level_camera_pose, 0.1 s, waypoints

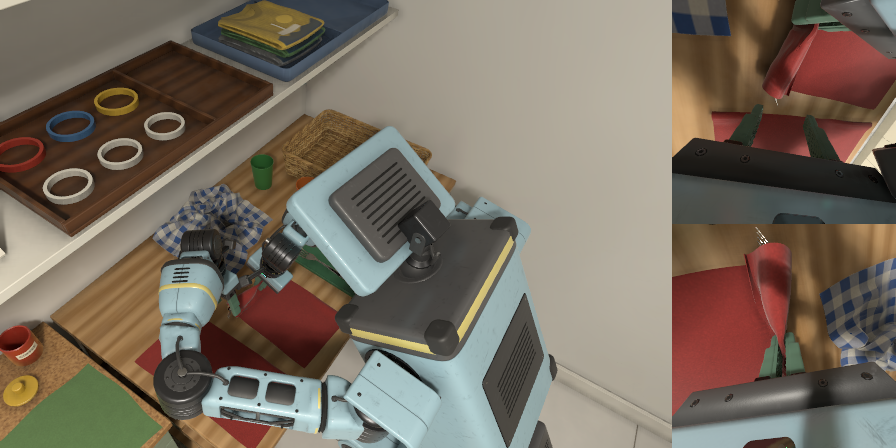R -132 1031 703, -31 93 20, -76 -37 53, 7. L -204 993 611, 17 98 -11, 81 -20 -55, 57. Base. Camera 1867, 5 74 67, 100 -7 0
R467758426469593520424463553007 L449748403517598489581480445057 B500500500

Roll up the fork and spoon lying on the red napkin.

R468757425454584530431445548006 L449748403516598489581481445057
